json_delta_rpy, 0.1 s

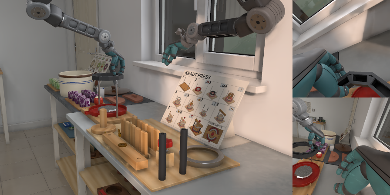R 399 -67 312, -3 45 -89, 87 45 20, 20, tips 15 29 124, 23 64 125, 6 64 126, -10 40 66. L 506 216 236, -5 5 -100, -85 52 7, 21, tips 15 -28 124, 24 -64 125, 7 -64 125, -10 -43 55. Base. Camera -1046 -228 466, 96 17 -22, 18 -98 0

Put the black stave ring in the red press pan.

{"left": {"position": {"x": 0.2, "y": 1.1, "z": -22.8}, "grip": 0.06}}
